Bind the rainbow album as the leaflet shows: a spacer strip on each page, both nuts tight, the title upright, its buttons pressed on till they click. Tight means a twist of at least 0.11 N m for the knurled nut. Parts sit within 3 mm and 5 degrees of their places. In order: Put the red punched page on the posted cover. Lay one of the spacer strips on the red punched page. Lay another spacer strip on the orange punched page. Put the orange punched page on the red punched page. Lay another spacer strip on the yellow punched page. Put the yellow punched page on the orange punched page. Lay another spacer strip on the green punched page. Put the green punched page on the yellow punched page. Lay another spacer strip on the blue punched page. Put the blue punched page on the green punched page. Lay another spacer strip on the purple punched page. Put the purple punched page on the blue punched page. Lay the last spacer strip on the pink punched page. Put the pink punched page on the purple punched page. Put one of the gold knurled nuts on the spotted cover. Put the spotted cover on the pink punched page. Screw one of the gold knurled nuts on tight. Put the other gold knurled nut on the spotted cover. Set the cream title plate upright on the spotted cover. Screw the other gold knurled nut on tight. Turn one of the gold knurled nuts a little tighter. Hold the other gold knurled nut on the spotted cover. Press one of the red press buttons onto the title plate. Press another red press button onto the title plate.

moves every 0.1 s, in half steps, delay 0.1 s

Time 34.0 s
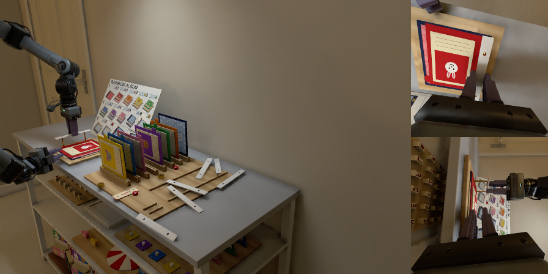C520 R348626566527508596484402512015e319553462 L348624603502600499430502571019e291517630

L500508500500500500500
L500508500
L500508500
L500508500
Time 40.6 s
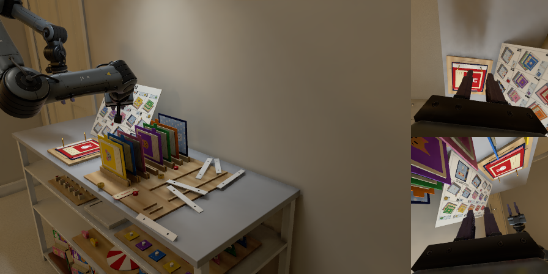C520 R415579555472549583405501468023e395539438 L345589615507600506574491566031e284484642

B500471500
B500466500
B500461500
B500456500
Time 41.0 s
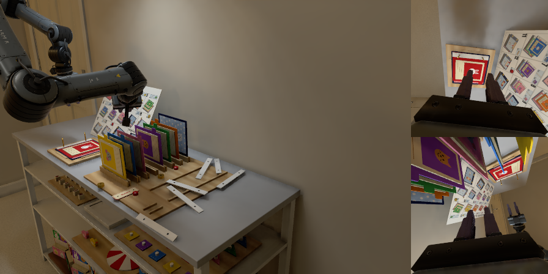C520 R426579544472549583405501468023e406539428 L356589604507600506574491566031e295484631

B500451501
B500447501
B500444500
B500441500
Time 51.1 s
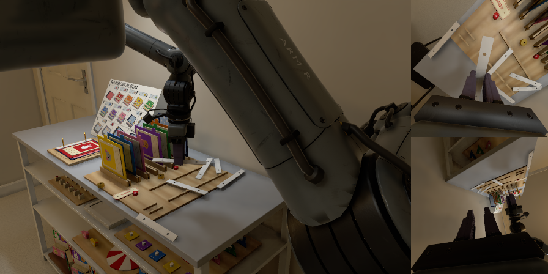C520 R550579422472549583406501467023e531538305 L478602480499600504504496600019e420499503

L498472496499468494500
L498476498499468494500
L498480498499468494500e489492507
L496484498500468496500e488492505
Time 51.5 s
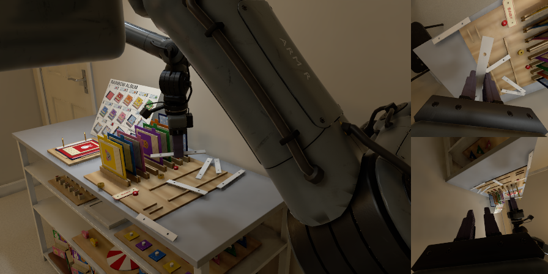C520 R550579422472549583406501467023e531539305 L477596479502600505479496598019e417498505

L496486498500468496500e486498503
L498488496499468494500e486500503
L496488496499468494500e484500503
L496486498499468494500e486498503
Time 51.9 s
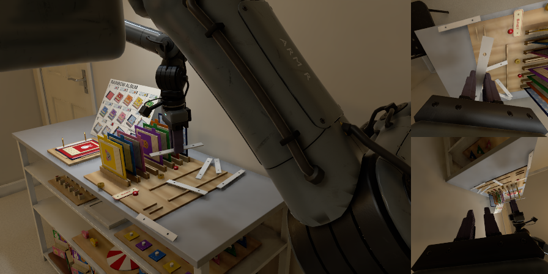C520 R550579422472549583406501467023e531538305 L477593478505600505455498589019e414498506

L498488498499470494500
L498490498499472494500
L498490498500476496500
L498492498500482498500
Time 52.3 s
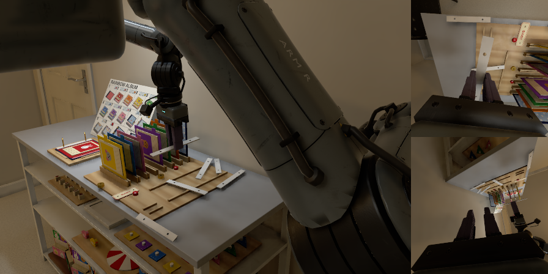C520 R550579422472549583406501467023e531539305 L476590478508599507436500577019e411498506

L500494498500488498500
L500498500500494498500
hold
hold
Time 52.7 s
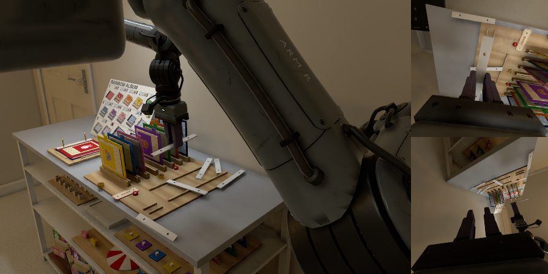C520 R550579422472549583406501467023e531539305 L476589478509599507430501571019e411498506

hold
B500502504
B500507515
L498498502 B500514530
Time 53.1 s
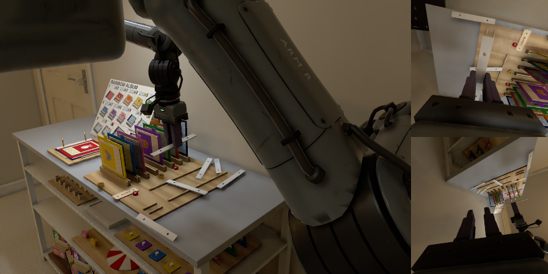C520 R548579424470549582406501465023e531539307 L473589479509599507429501570019e407498506

B499521545
B499527556
B499531563
B499532567
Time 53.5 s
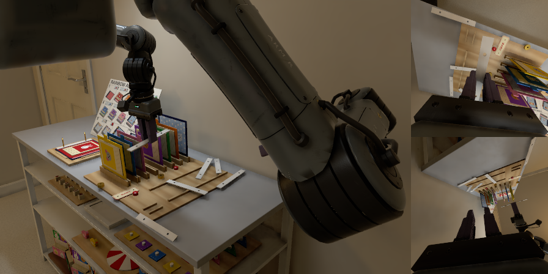C520 R533579446459549577412501453023e532539324 L451589490508599509420501560019e387498508

L500500500500498500500 B498531567
B498529562
B499525554
B500520543
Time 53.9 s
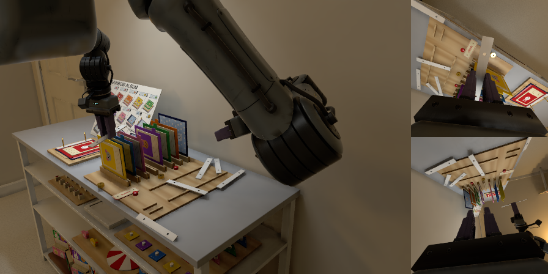C520 R506579473444549567423501436023e530539354 L417589499506599510409501541019e350498504

B500513528
B500506512
B502506502
B509514499
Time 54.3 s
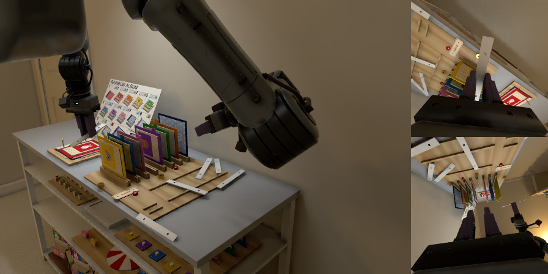C520 R495579481440549563428501431023e526539367 L404589501506599510406502535019e333498500

B516526500
B522537501
B527545501
L498500500 B530549501
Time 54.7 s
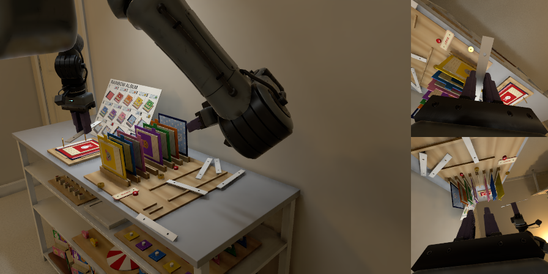C520 R484579495440549563428501431023e515539381 L393589515505599510406501535019e322498514

B531551501
B530549501
B527544501
B522537501
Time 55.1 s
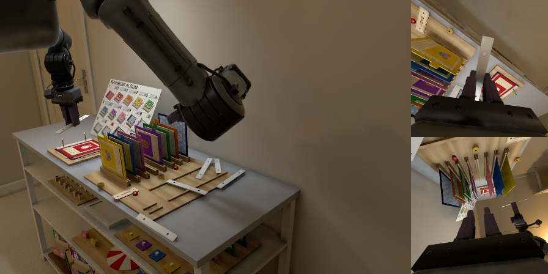C520 R467579516440549563428501430023e499539402 L376589535505599511406501534019e306498534

B516528500
B509516500
hold
hold
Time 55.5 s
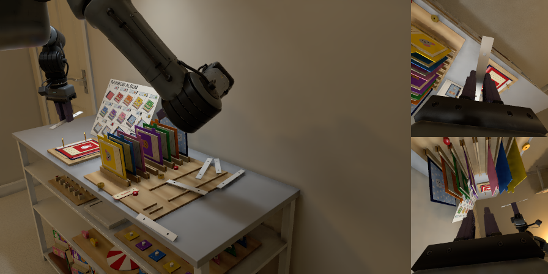C520 R461579523440549563428501430023e493539409 L370589543505599510406501534019e299498541

hold
hold
hold
hold
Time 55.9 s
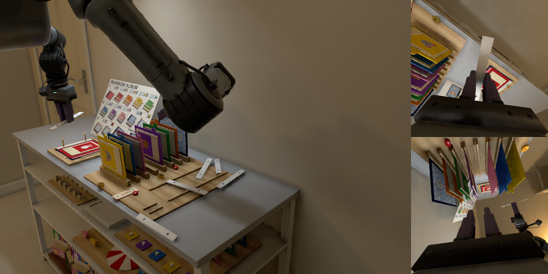C520 R462579523440549563428501430023e493539408 L371589542505599510406501534019e300498540

R513512513
R525524530
R532530541
R536536545
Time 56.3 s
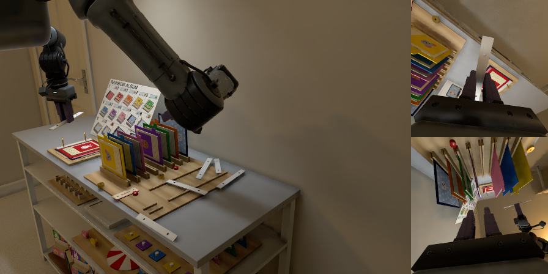C520 R465582527439549563428501430023e494539412 L371589542505599511406501534019e300498540

R538540547
R538542549
R530542544
R521542536
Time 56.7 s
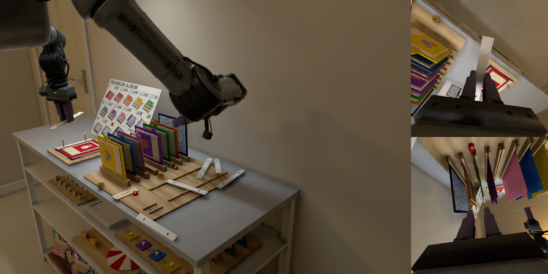C520 R474593539439549563428501430023e495538430 L371589542505599511406501534019e300498541

R506540528
R498534522
R493530515
R493524509
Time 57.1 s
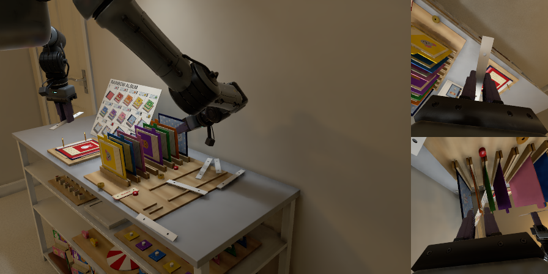C520 R474601544439549563428501430023e493538438 L371589542505599511406501534019e300498541

R495514506
R498508504
hold
R498502498
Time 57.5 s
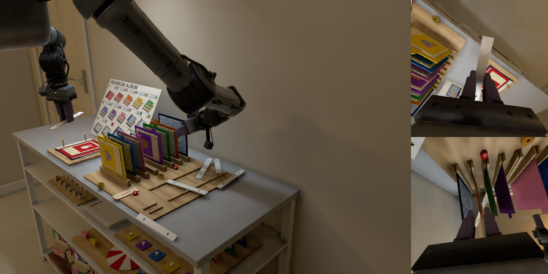C520 R473603545440549563428501430023e492538440 L371589542505599510406501534019e300498540

hold
hold
R493506509
R485514515500498500500
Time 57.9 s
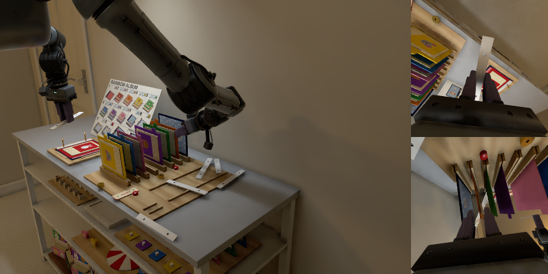C520 R473603545440549563428501430023e491538441 L371589542505599510406501534019e300498541

R476518522
R474518524500498500500
R474520522500498500500
R478516522
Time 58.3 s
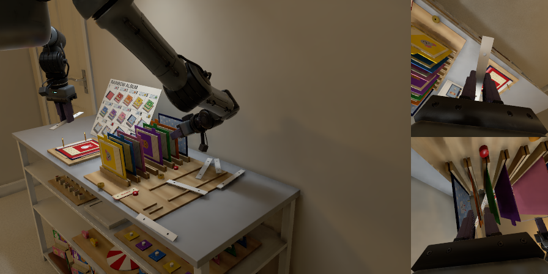C520 R467608550438549562429501429023e488538448 L371589542505599511406501534019e300498541

R483512515500498500500
R491508511
hold
hold
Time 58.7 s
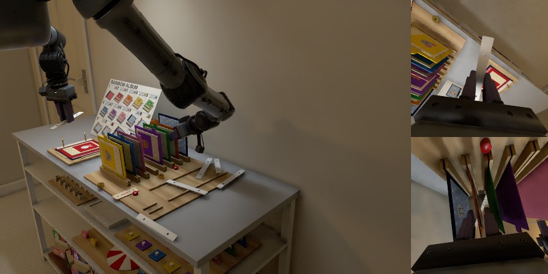C520 R465610553438548561430501428023e486538452 L371589542505599511406501534019e300498541

R500500498500500500477
R500500500
hold
hold
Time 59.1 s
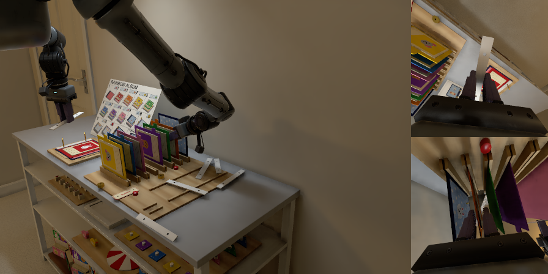C520 R465610553438548561430501428009e486538452 L371589542505599510406501534019e300498540

hold
hold
hold
hold
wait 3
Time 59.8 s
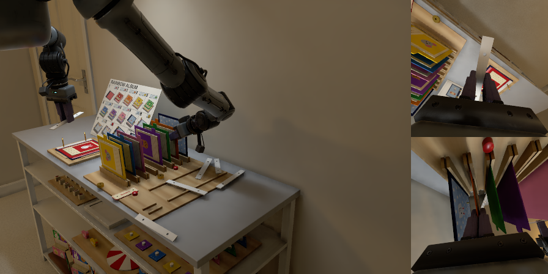C520 R465609553437549561431502428007e486538452 L371589542505599510406501534019e300498541

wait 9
Re509498491
Re517492488
Re517490490
R500500498e517490490
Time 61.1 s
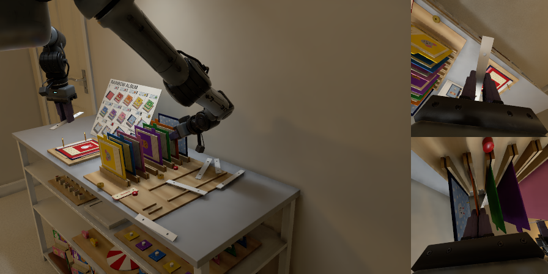C520 R465609553437548561431502428006e489536451 L371589542505599511406501534019e300498541

R500490498e519492484
R500478498e516494481
R500466498e514494479
R498458498
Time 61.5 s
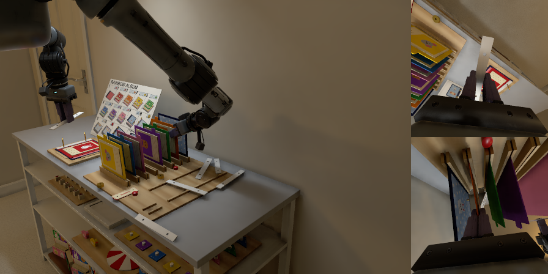C520 R465605553438549561430502428006e493534448 L371589542505599510406501534019e300498540

R500450498
R504440498
R506430496
R506424496
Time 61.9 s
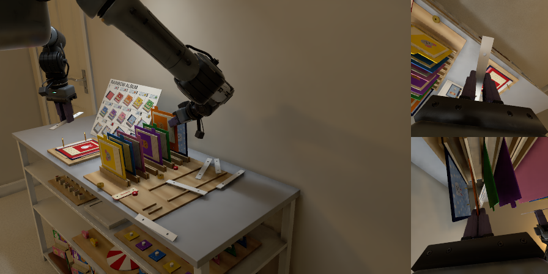C520 R465592552438549561430501429006e497532442 L371589542505599510406501534019e300498540

R505422492
R505420490
R505420490500500502500
R501424492500502504500
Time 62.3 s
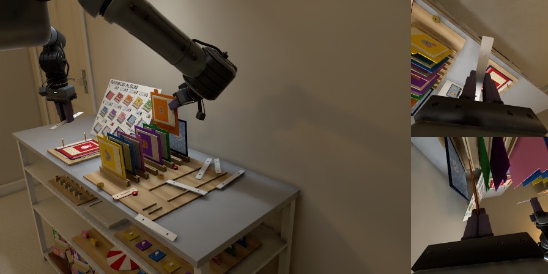C520 R467574550438549562430501429006e503528436 L371589542505599510406501534019e300498540

R495436490499504508500
R489450489497506512500
R483466487498510518500
R477480486496512522500
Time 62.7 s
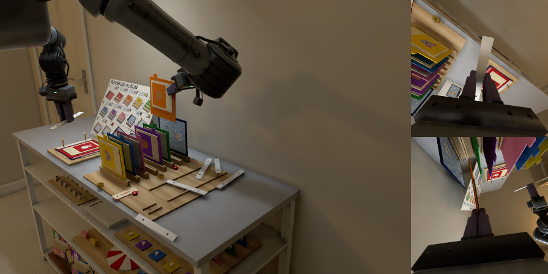C520 R464562548437544564426493433006e504528431 L371589542505599510406501534019e300498540

R470490482494514525500
R468494481496516526500
R466498481496516528500
R466500481494516529500
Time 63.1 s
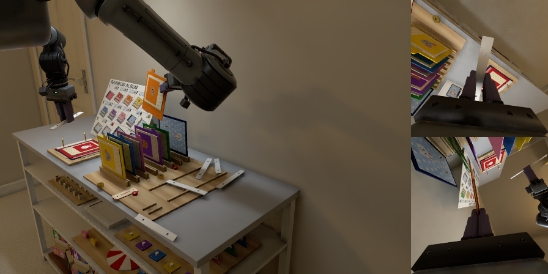C520 R457560543437534570422475442006e500534422 L371589542505599510406501534019e300498541

R468500481494516529500
R468500481494516529500
R468500479494516527500
R468500479494518527500
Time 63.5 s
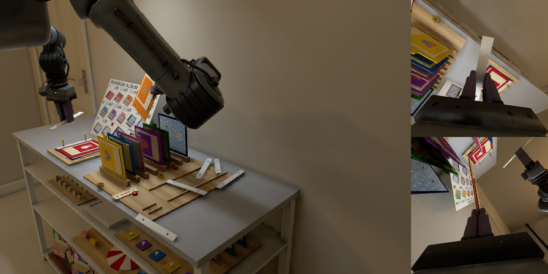C520 R450560539440525576423455454006e492540413 L371589542505599510406501534019e300498540

R470500478494518529500
R468500479496516528500
R468502481496516528500
R468504481494516529500
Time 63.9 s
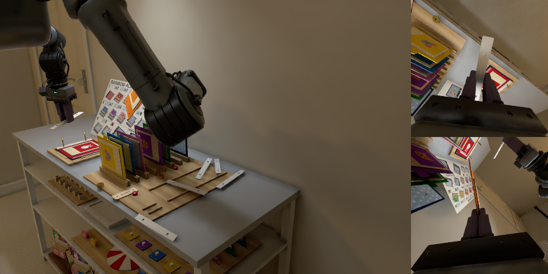C520 R443560535446515583430437466006e481546403 L371589542505599510406501534019e300498540

R468508479494516529500
R468512477494516529500
R468516473494516529500
R466518473494516527500
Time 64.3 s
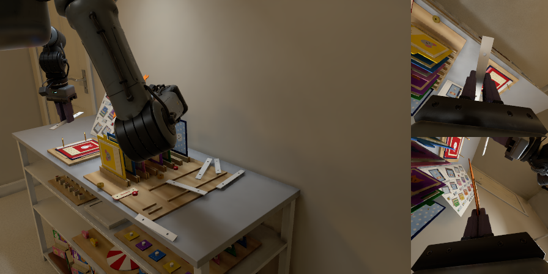C520 R436562529454509589442422478006e468549394 L371589542505599510406501534019e300498540

R466520473494518527500
R465520471494518529500
R467520469494516529500
R469522471494516527500
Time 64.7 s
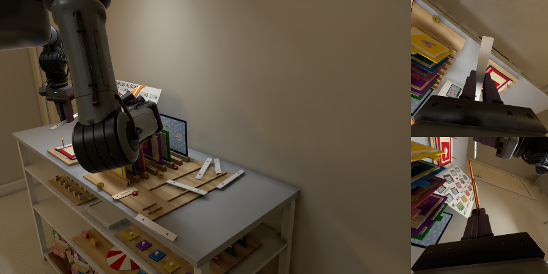C520 R428566523465504594458410489006e452550384 L371589542505599510406501534019e300498540

R469522471494516527500
R467522471494516527500
R468522473496516526500
R470520476496514524500
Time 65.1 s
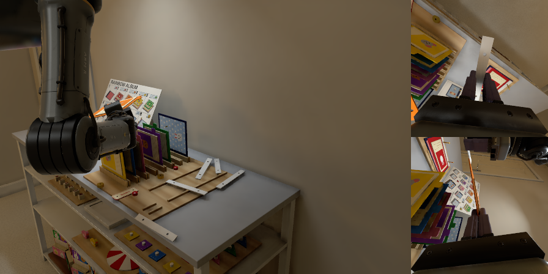C520 R421571517476502597477403497006e437547377 L371589542505599510406501534019e300498541

R476516478496512520500
R484512481497510516500
R489508487497506510500
R493506493499504506500
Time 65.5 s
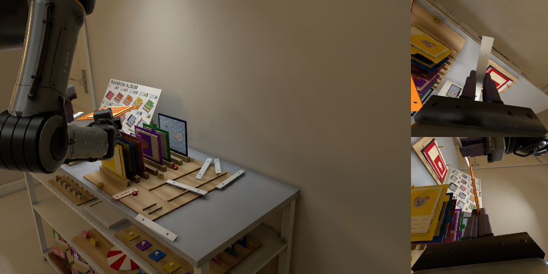C520 R417574513483503599489401501006e429544374 L371589542505599510406501534019e300498540

hold
hold
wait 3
B500501499
B501507496
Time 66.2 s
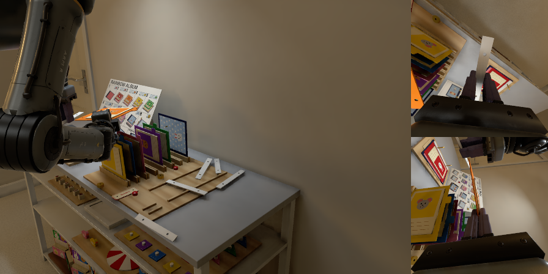C520 R417574512484503599490400501006e428544373 L371589542505599510406501534019e300498541

R498500500 B503515492
B506524487
B508533482
B510540478
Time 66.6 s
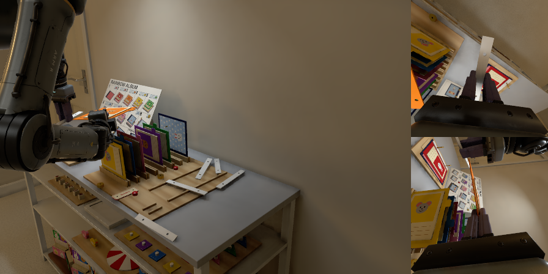C520 R413574515487503599490401501006e417544377 L367589546506599510407501537019e295498549

B511546475
B513552472
B514557469
B515561467
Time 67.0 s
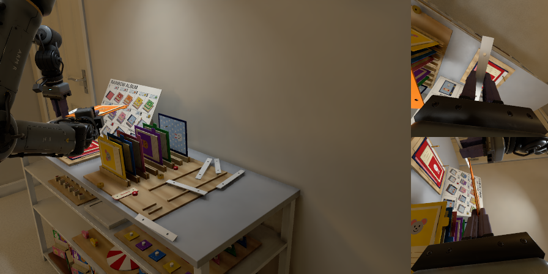C520 R403574523494503600490401502006e399544384 L360589557506599510410501544019e289498563

B516564466
B517565465
B517565464
B517565464
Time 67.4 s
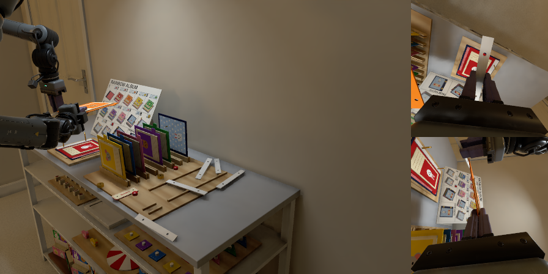C520 R387574539506503600491400503006e363544403 L348589578507599509416501554019e277498596

B516563465
B515560467
B514557470
B513552472
